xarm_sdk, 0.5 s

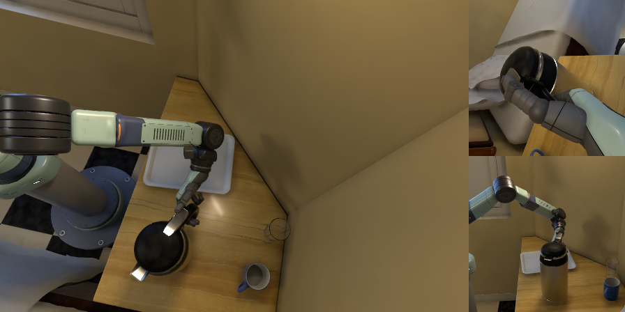R 506 399 244, 96 -11 -24, -22 -85 -48, 4, tips 107 46 66, 23 66 121, 4 64 122, -16 133 108, -24 37 55. Camera 613 348 983, -27 30 -92, 55 83 11
arm.set_servo_cartesian([506.5, 398.6, 243.8, -116.3, -57.3, -73.9])
arm.set_gripper_position(40)
arm.move_thumb(107.4, 45.8, 66.1)
arm.move_index(22.9, 66.2, 121.4)
arm.move_middle(4.0, 64.4, 122.4)
arm.move_ring(-15.7, 133.3, 107.8)
arm.move_little(-23.6, 36.6, 54.8)

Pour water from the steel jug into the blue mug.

arm.set_servo_cartesian([507.7, 396.0, 237.2, -115.9, -56.3, -73.9])
arm.set_gripper_position(0)
arm.move_thumb(79.5, 70.2, 76.0)
arm.move_index(23.8, 65.9, 123.4)
arm.move_middle(4.1, 65.8, 123.5)
arm.move_ring(-13.8, 132.1, 110.1)
arm.move_little(-24.2, 38.6, 54.0)
